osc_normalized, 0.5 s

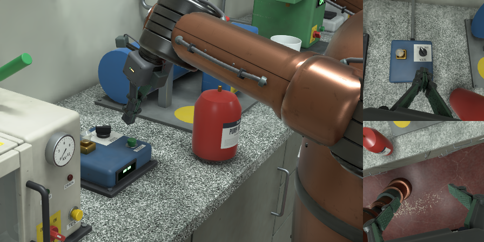R 265 -626 358, 0 0 -100, 0 -100 0, 138. L 687 -219 143, 36 -9 -93, -26 -97 0, 0. Camera -39 875 727, 43 -80 -41, -87 -50 6

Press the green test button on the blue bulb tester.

[0.000, 0.000, 0.000, 0.000, 0.000, 0.000, -1.00, -0.005, 0.000, -0.242, 0.000, 0.000, 0.000, 1.00]
